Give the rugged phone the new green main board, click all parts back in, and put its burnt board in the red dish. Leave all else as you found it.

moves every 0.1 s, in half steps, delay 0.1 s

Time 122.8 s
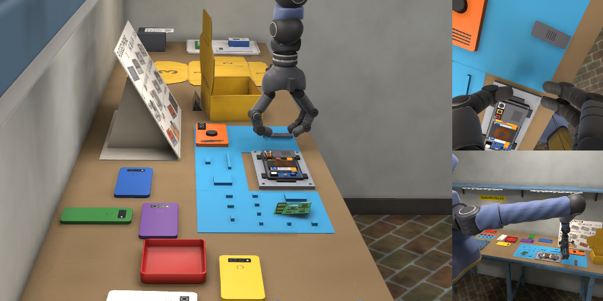C519 R542645693500600501585500553049t500463659i515535661m485535661e633500709

R503496435498396500500
R502498439500396500500
R502500443500398500500
R502500455500414500500e485512494
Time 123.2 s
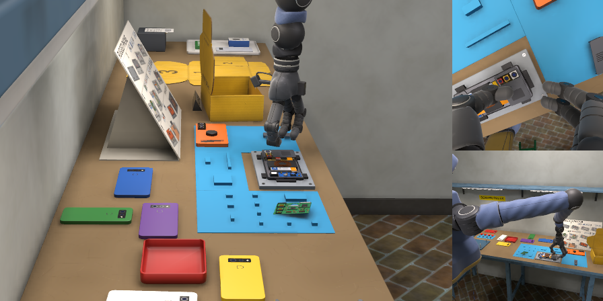C519 R542645680500600501526499597049t500463659i515535661m485535661e627494704

R501502465498432500500e503540510
R504508483498462500500e506548511
R503510494e503538508
R502506498e503530506
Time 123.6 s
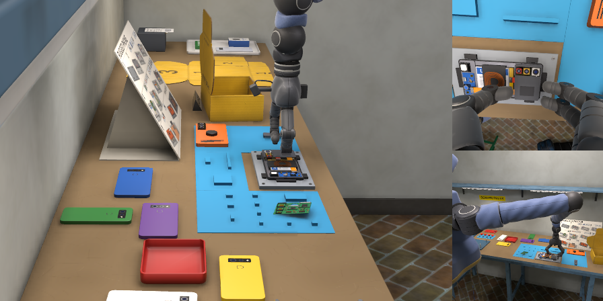C519 R542647676500600500493500600049t500463659i515535661m485535661e628501706

Re505524505
hold
R502498498
hold
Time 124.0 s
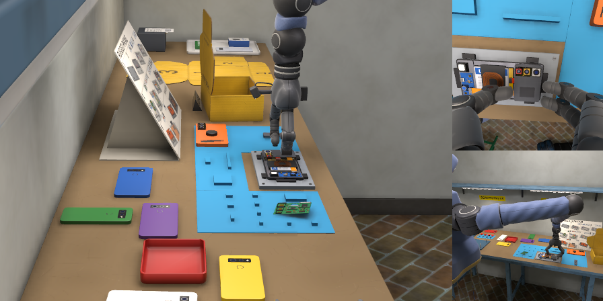C519 R542648676500600500494500600049t500463659i515535661m485535661e629503707

hold
R502496498
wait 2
R500504498e494518499
R500512498e498528502
R502514498e498532502
